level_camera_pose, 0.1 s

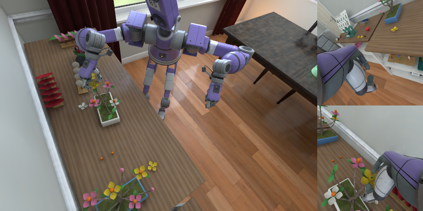R -259 656 541, 14 99 -9, -59 1 -81, 20, tips 17 22 106, 17 70 108, 7 43 70, -10 41 61. L 354 731 524, 0 100 0, 15 0 99, 9, tips 17 -30 106, 18 -64 107, 7 -43 74, -10 -41 66. Base. Camera 923, 9 83 56, 99 -11 0
R435664385514599491441501419020t500500500i500500500m500500500r500500500 L588683381500600500515500599009t500500500i500500500m500500500r500500500 B500500500

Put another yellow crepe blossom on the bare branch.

R435664385514599491441501419019r500500501 Li500500501m500500499
